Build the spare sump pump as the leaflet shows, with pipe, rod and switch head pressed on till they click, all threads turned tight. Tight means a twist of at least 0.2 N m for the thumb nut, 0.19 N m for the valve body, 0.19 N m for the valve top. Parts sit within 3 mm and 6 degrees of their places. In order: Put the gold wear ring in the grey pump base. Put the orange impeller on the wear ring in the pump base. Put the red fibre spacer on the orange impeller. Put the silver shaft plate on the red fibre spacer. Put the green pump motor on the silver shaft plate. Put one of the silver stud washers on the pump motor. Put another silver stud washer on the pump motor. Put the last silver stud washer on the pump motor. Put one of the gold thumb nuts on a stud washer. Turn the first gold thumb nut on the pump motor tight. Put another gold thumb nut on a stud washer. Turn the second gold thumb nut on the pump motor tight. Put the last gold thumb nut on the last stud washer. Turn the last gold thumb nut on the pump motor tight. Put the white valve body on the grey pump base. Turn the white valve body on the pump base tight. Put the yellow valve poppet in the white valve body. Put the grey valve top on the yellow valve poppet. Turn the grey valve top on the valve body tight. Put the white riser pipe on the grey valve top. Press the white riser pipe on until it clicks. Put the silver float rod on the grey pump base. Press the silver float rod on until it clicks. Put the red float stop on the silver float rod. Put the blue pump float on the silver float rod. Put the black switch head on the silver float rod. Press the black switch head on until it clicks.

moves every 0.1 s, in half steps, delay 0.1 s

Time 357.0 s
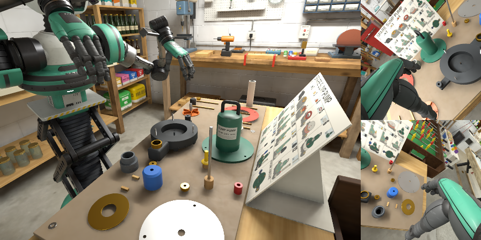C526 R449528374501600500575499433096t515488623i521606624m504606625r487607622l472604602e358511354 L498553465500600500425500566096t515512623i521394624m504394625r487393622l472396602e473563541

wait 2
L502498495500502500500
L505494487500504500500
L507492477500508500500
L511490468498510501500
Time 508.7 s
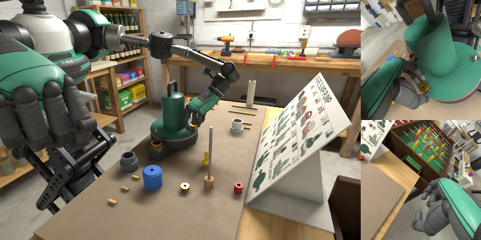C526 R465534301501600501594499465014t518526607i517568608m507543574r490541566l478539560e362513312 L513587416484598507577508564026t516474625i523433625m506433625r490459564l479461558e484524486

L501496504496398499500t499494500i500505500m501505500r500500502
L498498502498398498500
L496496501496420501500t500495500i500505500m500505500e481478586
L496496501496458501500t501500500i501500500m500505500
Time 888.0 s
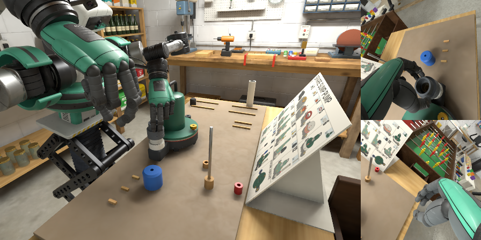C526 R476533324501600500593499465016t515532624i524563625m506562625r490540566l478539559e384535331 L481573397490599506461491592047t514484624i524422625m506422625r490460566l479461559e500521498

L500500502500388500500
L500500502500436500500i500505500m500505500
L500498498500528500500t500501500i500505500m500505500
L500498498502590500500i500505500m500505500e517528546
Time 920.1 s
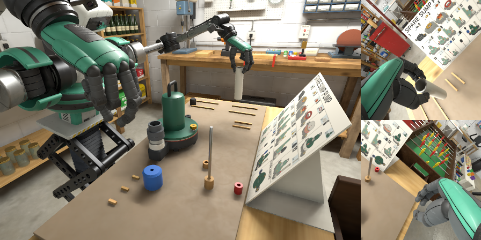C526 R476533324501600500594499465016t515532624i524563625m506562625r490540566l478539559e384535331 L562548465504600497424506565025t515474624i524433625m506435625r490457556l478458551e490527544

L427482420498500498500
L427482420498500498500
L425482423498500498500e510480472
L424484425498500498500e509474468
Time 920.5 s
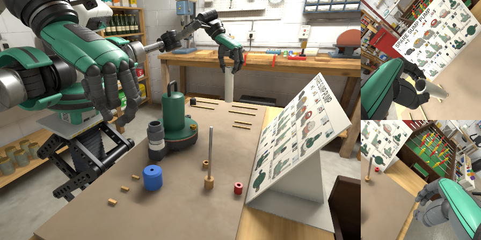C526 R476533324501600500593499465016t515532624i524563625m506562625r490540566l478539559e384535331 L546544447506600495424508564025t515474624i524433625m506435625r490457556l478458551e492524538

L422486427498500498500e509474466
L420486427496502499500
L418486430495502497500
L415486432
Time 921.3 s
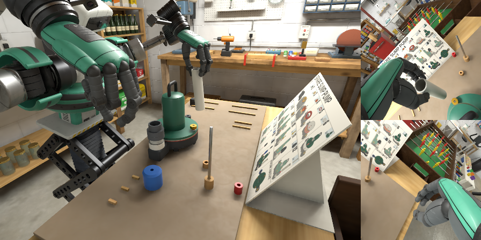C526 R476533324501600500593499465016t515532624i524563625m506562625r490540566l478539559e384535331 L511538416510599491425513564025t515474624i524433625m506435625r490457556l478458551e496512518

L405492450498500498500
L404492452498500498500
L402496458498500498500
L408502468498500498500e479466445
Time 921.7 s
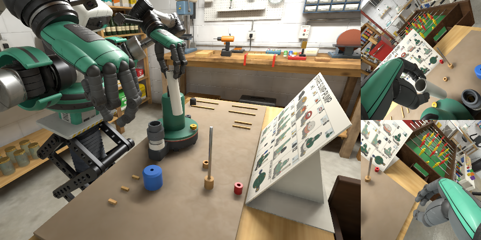C526 R476533324501600500593499465016t515532624i524563625m506562625r490540566l478539559e384535331 L490537404512599490425516564025t515474624i524433625m506435625r490457556l478458551e494505503

L432508480e484476462
L460512490
L483508497
hold
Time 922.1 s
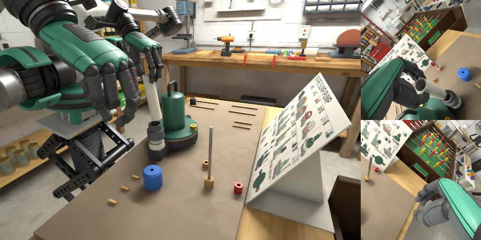C526 R476533324501600500593499465016t515532624i524563625m506562625r490540566l478539559e384535331 L477539400513599489425517564025t515474624i524433625m506435625r490457556l478458551e492502497

hold
L500500502500500498500
hold
hold
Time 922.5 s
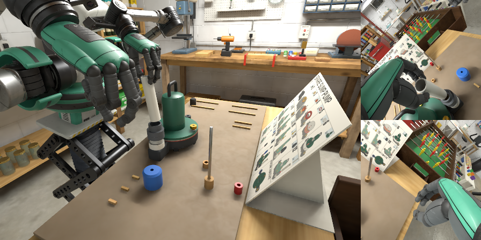C526 R476533324501600500593499465016t515532624i524563625m506562625r490540566l478539559e384535331 L477539400513599489425517564025t515474624i524433625m506435625r490457556l478458551e492502497

L498502502496502501500
L496508503494502501500
L496510503494500501500
L498508502
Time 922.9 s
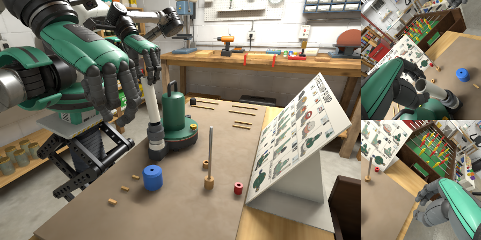C526 R476533324501600500593499465016t515532624i524563625m506562625r490540566l478539559e384535331 L477540400513598486425519564025t515474624i524433625m506435625r490457556l478458551e493503499

hold
L498502502
L496500503
L497500505
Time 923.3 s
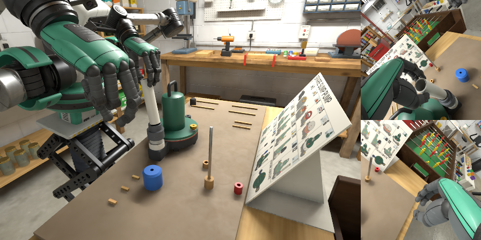C526 R476533324501600500593499465016t515532624i524563625m506562625r490540566l478539559e384535331 L477541400513598485425519563025t515474624i524433625m506435625r490457556l478458551e493503499

L495498505
hold
L502502498503500504500
L507506493507500507500
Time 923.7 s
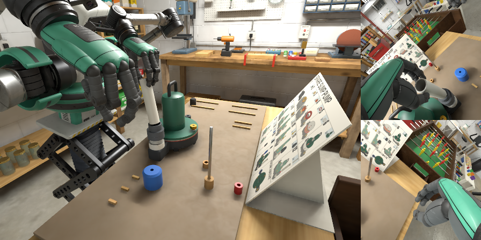C526 R476533324501600500593499465016t515532624i524563625m506562625r490540566l478539559e384535331 L476541401512598485425519563025t515474624i524433625m506435625r490457556l478458551e493504499

L511506490509500509500
L513504490507502509500
L512504488507502509500
L514504488510500511500
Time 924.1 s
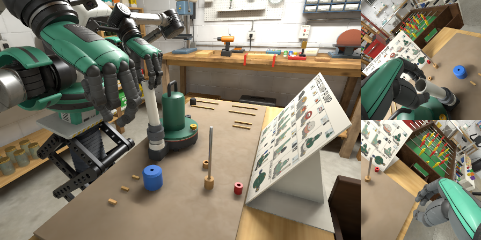C526 R476533324501600500593499465016t515532624i524563625m506562625r490540566l478539559e384535331 L478543399506599491424510565025t515474624i524433625m506435625r490457556l478458551e494505496

L513506490507498509500
L511506490505500507500
hold
hold
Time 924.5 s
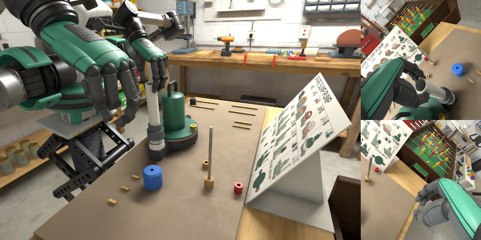C526 R476533324501600500593499465016t515532624i524563625m506562625r490540566l478539559e384535331 L481544397499600497424502565025t515474624i524433625m506435625r490457556l478458551e494507494

hold
hold
hold
hold
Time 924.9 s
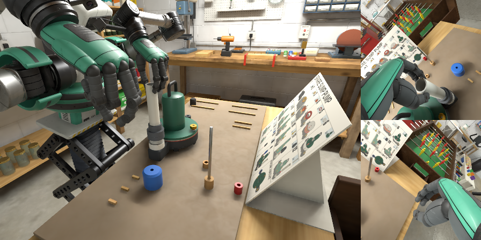C526 R476533324501600500593499465016t515532624i524563625m506562625r490540566l478539559e384535331 L481544397499600496424502565025t515474624i524433625m506435625r490457556l478458551e494507494

L500498502
hold
L500498502502500500500
hold
L500500500
L498502500
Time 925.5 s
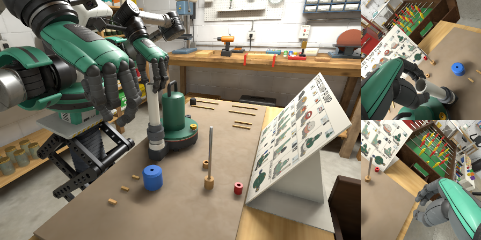C526 R476533324501600500593499465016t515532624i524563625m506562625r490540566l478539559e384535331 L481544397499600497424501565025t515474624i524433625m506435625r490457556l478458551e494507494

L498506500
L500508500
L500506500t501484496i499510497m500507498
L500502500t500495499i500503499m500502499
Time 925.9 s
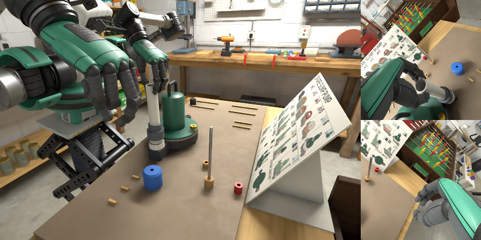C526 R476533324501600500593499465016t515532624i524563625m506562625r490540566l478539559e384535331 L481546397499600497424501565025t515474624i524433625m506435625r490457556l478458551e494507494

Lt500501500i500499500m500499500
Lt500501500i500498500m500499500
Lt500501500i499498500m500498500
Lt500502500i500498500m500498500
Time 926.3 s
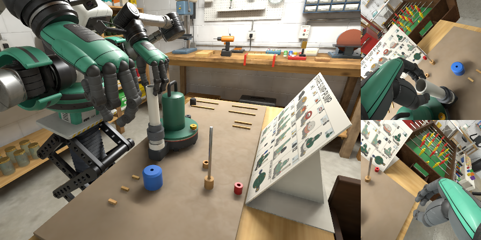C526 R476533324501600500593499465016t515532624i524563625m506562625r490540566l478539559e384535331 L481546397499600497424501565029t515477625i524431625m506433625r490457556l478458551e494507494

Lt500505500i500495500m500493500r500501501l500501501
Lt500504500m500494500r500501502
Lt500502500i500498500r500502506l500501504
Lr500501504l500501503
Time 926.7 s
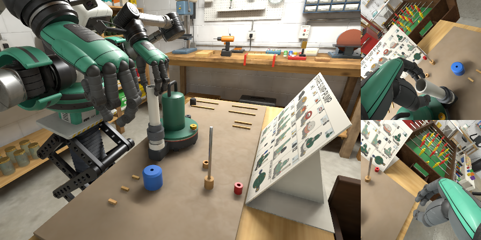C526 R476533324501600500593499465016t515532624i524563625m506562625r490540566l478539559e384535331 L481546397499600497424501565038t515480625i524426625m506427625r490458558l478459552e494507494

L500502500t500501500i500499500m500498500r500502507l501501506
L500510500502500498500t500506500i500494500m500494500r500501505
L502520500l501501504
L502536500499500494500r500500502l500500502e502504500
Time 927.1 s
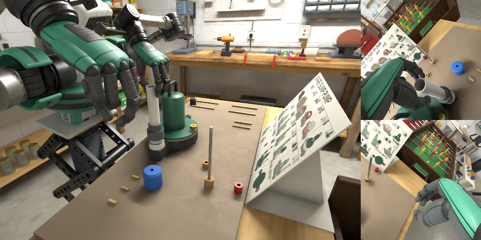C526 R476533324501600500593499465016t515532624i524563625m506562625r490540566l478539559e384535331 L481548397500600498424502565047t515484625i524422625m506422625r490460565l479461558e495508493

L504552499495500491500e505508503
L502554502493500491500l500500501
L502548502493500493500
L502536502
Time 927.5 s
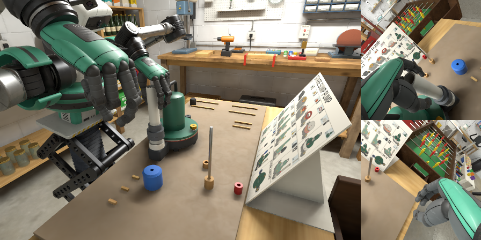C526 R476533324501600500593499465016t515532624i524563625m506562625r490540566l478539559e384535331 L482559397507600494424509565050t515486625i524421625m506421625r490460566l478461560e496511494

L500524500
L498520500500500498500
L498520502
L498526502
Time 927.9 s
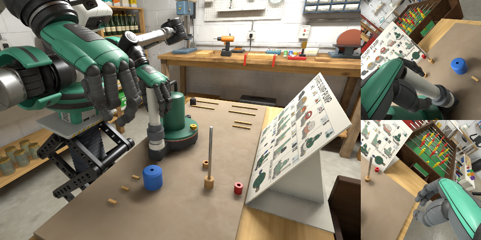C526 R476533324501600500593499465016t515532624i524563625m506562625r490540566l478539559e384535331 L482562396509599492424512564050t515486625i524421625m506421625r490460566l478461560e497512494

L500530502
L500530502
hold
hold
hold
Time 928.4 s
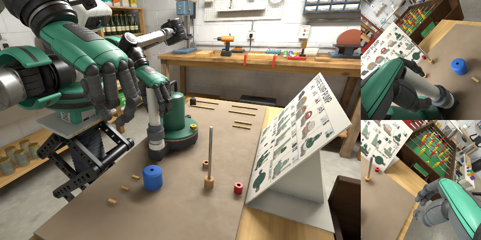C526 R476533325501600500593499465016t515532624i524563625m506562625r490540566l478539559e384535331 L482562396509599491424513564050t515486625i524421625m506421625r490460566l478461560e497513494

L499516504
L500502502505500503500e496492499
L500478500505500503500
L498452500505500505500
L496434501507500507500
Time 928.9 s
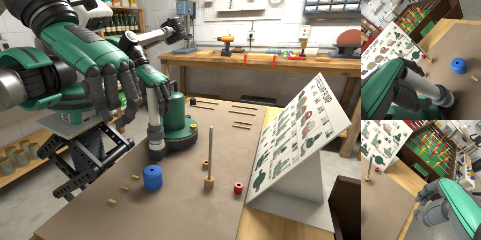C526 R476534324501600500593499465016t515532624i524563625m506562625r490540566l478539559e384536331 L482559397507600494424509565050t515486625i524421625m506421625r490460566l478461560e496510494

L496436501509500509500t500497500i500503500m500503500
L496452499507500509500t501497500i500501500m500501500
L498468498505500505500t501496500i500502500m500501500r500500498l500500499
L500484500503500504500t500496500i500503500m500503500r500499500l501500500
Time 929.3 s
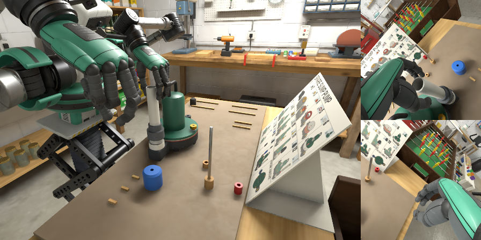C526 R476533324501600500593499465016t515532624i524563625m506562625r490540566l478539559e384536331 L481548397500600499424501565046t515484625i524422625m506422625r490460566l478461560e494507493

Li500502500m500502500r500500499l501500499
Li500502500r500500501l500500501
Lt500497500i500502500m500501500l500500499
L498500500r500500499
Lt500496500i500505500m500505500r500500501l501500500
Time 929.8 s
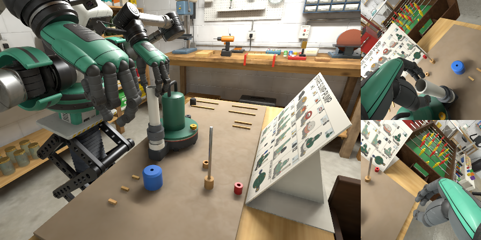C526 R476533324501600500593499465016t515532624i524563625m506562625r490540566l478539559e384536331 L481546397499600500424500565039t515480625i524426625m506425625r490460566l479461559e494507493

Lt500495500i500505500l500500501
Lt500495500i500505500m500505500r500500501
Lt500495500i500505500m500505500
Lt500500499i500506500m500505500
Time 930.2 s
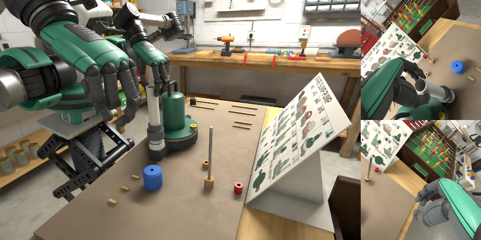C526 R476533324501600500593499465016t515532624i524563625m506562625r490540566l478539559e384536331 L481546397499600500424500565030t515476625i524431626m506430625r490460566l479461560e494507493

Li500501500m500505500
Lm500505500
Lt500499500i499503499m501500500
Lt500496500i499505499m500500499r500500498l500500499
Lr500500497l500500498
Li500504499m500501499
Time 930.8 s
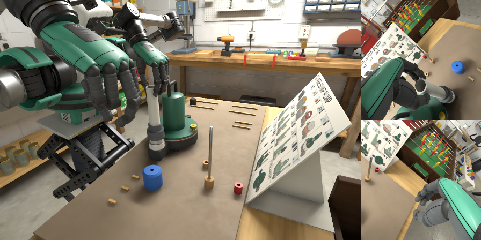C526 R476533324501600500593499465016t515532624i524563625m506562625r490540566l478539559e384536331 L481546397499600499424500565028t515476624i524433626m506434625r490460565l478461559e494507493

L500496500l501500498
L500492500r500499499
L500488502
L500488502
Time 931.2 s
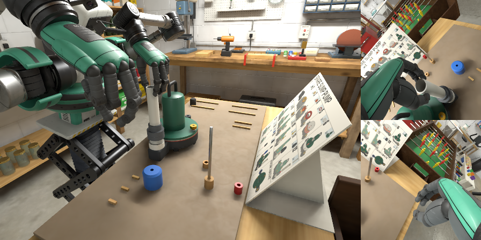C526 R476533324501600500593499465016t515532624i524563625m506562625r490540566l478539559e384536331 L481546397499600500424500565028t515476625i524433626m506434625r490459563l479461557e494507493

L500490500
Le496492501
hold
hold
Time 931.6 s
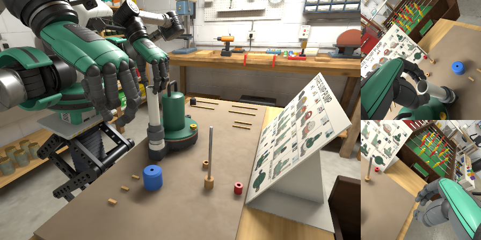C526 R476533324501600500593499465016t515532624i524563625m506562625r490540566l478539559e384535331 L481544397499600500424500565028t515476625i524433625m506434625r490459563l479461557e493506493

Lt501497499i499502500
Lt500499500i500501500
Lt500501500i500499500m500499500
Lt500501500i500499500m500498500
Lt500502500i500498500m500497500
Lt500503500i500497500m500497500
Lt500505500i500493500m500494500
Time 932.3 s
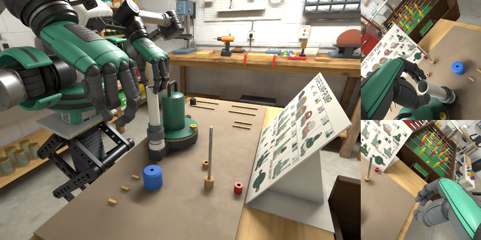C526 R476533324501600500593499465016t515532624i524563625m506562625r490540566l478539559e384535331 L481544397499600499424500565032t515478625i524431626m506432625r490459563l479461557e493506493

Lm500494500r500500502l500500502
Lt500502500
hold
Lr500501501l500500501
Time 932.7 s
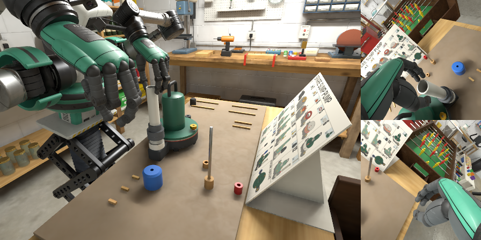C526 R476533324501600500593499465016t515532624i524563625m506562625r490540566l478539559e384535331 L481544397499600500424500565042t515482625i524425626m506425625r490460565l479461559e493506493

Lr500501501
hold
Li499500500
hold
L500498502
L500486502
L500470500t500496500i500504500m500502501
L502456498498500500500t500494500i500506500m500504501
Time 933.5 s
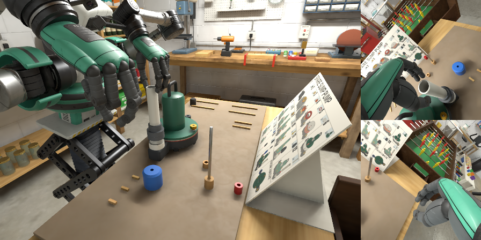C526 R476533324501600500593499465016t515532624i524563625m506562625r490540566l478539559e384535331 L481541397499600499424500565041t515482625i523425626m506425625r490460566l479461559e493505493

L507452493492502503500t500494500i500506500m500505500
L531466475479502509500t500495500i500505500m500506500
L556488457468502517500t500496499i500503499m500502499e521534517
L572508442465504520500t500496499i500503499m500502499r500500498l500500499e526550512
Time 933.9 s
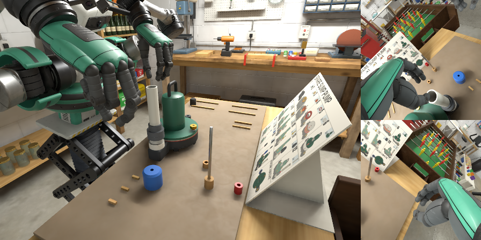C526 R476533324501600500593499465016t515532624i524563625m506562625r490540566l478539559e384535331 L487534391492599486425504566028t515475625i523432626m506432625r490460566l479461559e495507495

L579520435463504520500t500499500i501500500m500501500r500500501l500500501e528562508
L581530433463504520500i500499500r500500501e524568500
L579536433462504518500l500500501e521572493
L577538433462504518500e516570483
